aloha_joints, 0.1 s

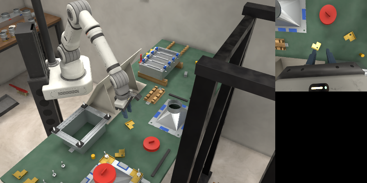R joints 64 31 100 10 47 -34, 327 -481 141, 14 2 -99, -60 -80 -10, 34. Torso joints 532. Base. Camera 193 -1392 1051, 15 75 -64, 98 -21 -1
[1.116, 0.534, 1.754, 0.179, 0.817, -0.589, 0.31, 0.532, 0.000, 0.000, 0.000]

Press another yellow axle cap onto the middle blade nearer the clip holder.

[1.190, 0.613, 1.670, 0.092, 0.923, -0.572, 0.31, 0.532, 0.000, 0.000, 0.000]
